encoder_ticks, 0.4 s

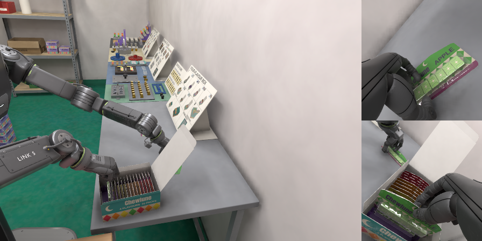R joints 90 51 -110 122 38 -50 79, 499 -112 121, 6 13 -99, 96 28 9, 0, tips 12 36 104, 19 45 105, 5 45 105, -8 36 47, -18 35 43. L joints 56 12 -55 48 26 -53 38, 698 125 1, 0 0 -100, -100 -4 0, 18, tips 14 -18 91, 14 -60 92, 6 -37 62, -8 -33 55, -18 -32 50. Torso joints 744. Base. Camera 666 -661 643, 8 87 -49, 100 -5 6
3078,2624,797,3433,2480,1476,2945,0,12,36,104,19,45,105,5,45,105,-8,36,47,-18,35,43,2681,2180,1421,2591,2349,1442,2477,18,14,-18,91,14,-60,92,6,-37,62,-8,-33,55,-18,-32,50,744,0,0,2048

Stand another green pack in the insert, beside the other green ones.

3057,2619,796,3424,2456,1482,2954,0,13,49,99,18,39,103,5,38,101,-9,36,47,-18,34,43,2678,2178,1420,2583,2347,1449,2477,19,15,-18,91,14,-60,92,6,-37,62,-8,-33,55,-18,-32,50,744,0,0,2048
